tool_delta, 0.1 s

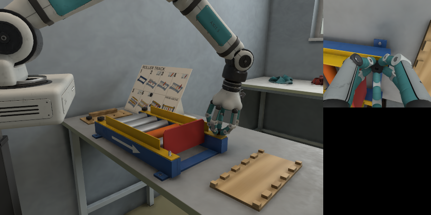R 201 292 786, -18 98 9, -18 6 -98, 23, tips 0 -19 146, 17 -6 145, 11 16 145, -13 16 146, -21 -6 147. Base. Camera 378, 0 26 97, 100 2 0

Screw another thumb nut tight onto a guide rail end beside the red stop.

R499500502500499553485t500509496i488502495m493493496r508489493l514506491 B500500500
